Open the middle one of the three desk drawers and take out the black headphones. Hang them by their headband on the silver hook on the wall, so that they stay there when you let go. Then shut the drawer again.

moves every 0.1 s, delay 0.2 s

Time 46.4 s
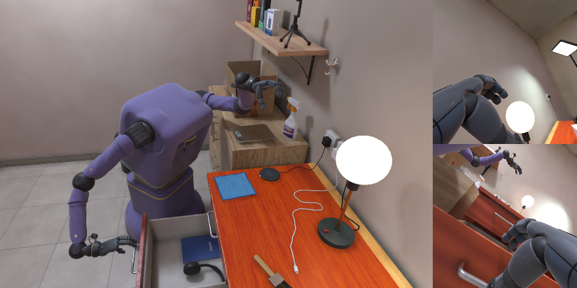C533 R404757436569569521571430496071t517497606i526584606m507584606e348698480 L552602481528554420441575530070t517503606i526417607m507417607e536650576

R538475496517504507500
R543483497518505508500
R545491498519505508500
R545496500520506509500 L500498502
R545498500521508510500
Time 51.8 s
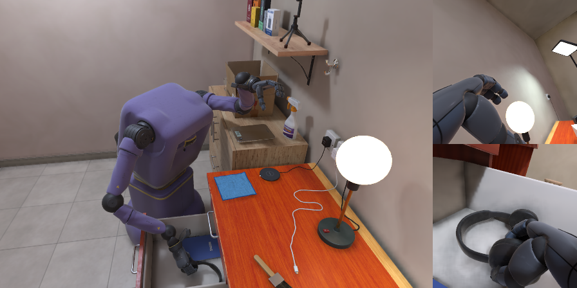C533 R472792435545589508519499402026t517519605i526560606m507560606e382713463 L552602481527554420441575530070t517503606i526417607m507417607e536650576

R483471502495504496500e483483495
R483467503492506494500
R484468504490509493500
R487468503489510491500
R490470504488510491500
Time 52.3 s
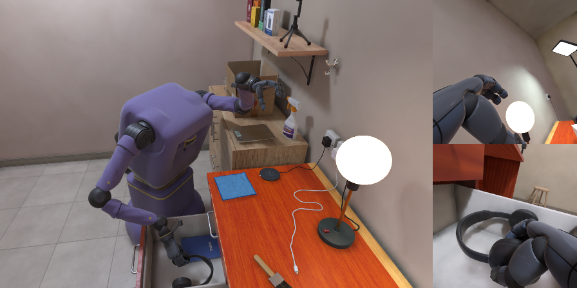C533 R463776436552585496510489401026t517519605i526560606m507560606e371705462 L552602481527554420441575530070t517503606i526417607m507417607e536650576

R491469504488510491500e493504508
R493468505488510491500e495504507
R495466505487509491500e497506508
R497465505487509491500e498509509
R499463505487509491500e500511509
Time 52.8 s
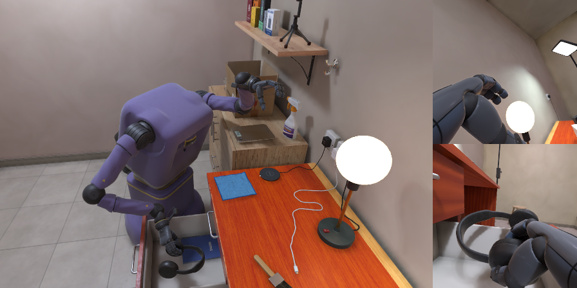C533 R459759437562572467488468406026t517519605i526560606m507560606e366706466 L552602481527554420441575530070t517503606i526417607m507417607e536650576

R503460506486508491500e504513508
R506456507486507491500
R511454508486506491500
R516452509486504492500
R521452510487503493500e522517502
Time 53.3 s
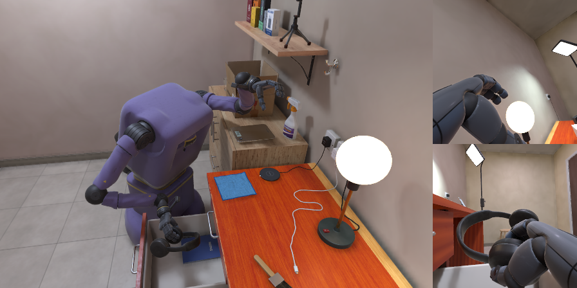C533 R460737439565549442467450420026t517519605i526560606m507560606e368712470 L552602481528554420441575530070t517503606i526417607m507417607e536650576

R524453510489502495500e527516499
R527455510490500496500e530516499
R530457511491498498500e532515498
R532458512492496499500e535512497 L500499502500500499500
R533460513493495500500e537510496 L500499503501500498500e503497505
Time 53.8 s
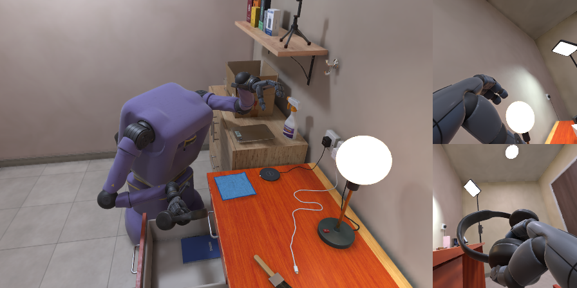C533 R473712444567529431459438434026t517519605i526560606m507560606e383721471 L552602481528554420441575530070t517503606i526417607m507417607e536650576

R534462514493495501500e539507496 L501499504502500498500e505494508
R536462515494494502500e541504496 L503499504502500498500e504494507
R537464515495493502500e542501496 L503499504502501497500
R538465516496492503500e543498495 L503500504503501496500
R538466516496491504500 L504500504504500495500
